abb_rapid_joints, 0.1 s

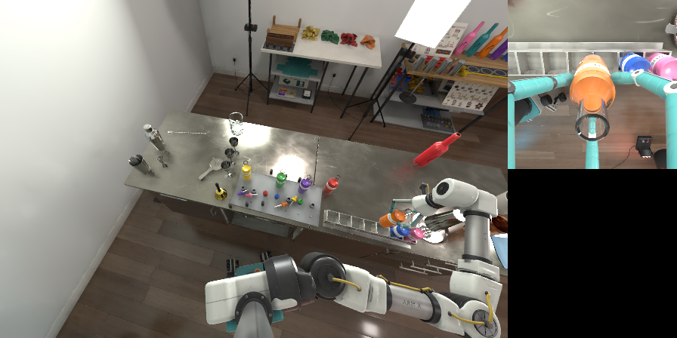R joints 100 120 -90 88 -95 98 -68, 173 -722 245, 0 1 -100, -82 -57 -1, 50, tips 0 -32 199, 28 16 199, -25 14 199. Torso joints 534. Base. Camera 35 -28 1142, 49 -8 -87, -17 -98 -1
MoveAbsJ [100.1,120.1,-90.4,87.5,-95.5,97.9,-67.7], vmax, fine, tool0;
g_MoveTo 49.8;
Set_thumb [0.0,-32.5,198.8];
Set_index [28.5,16.3,199.2];
Set_middle [-25.0,14.1,198.9];
Set_torso [534.5];
Set_base [0.0,0.0,0.0];

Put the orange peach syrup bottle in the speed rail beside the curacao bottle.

MoveAbsJ [101.1,121.4,-96.9,83.4,-96.4,91.5,-72.7], vmax, fine, tool0;
g_MoveTo 35.1;
Set_thumb [1.0,-20.2,196.1];
Set_index [13.5,4.3,194.3];
Set_middle [-14.3,7.8,195.9];
Set_torso [536.2];
Set_base [0.0,-0.1,0.0];
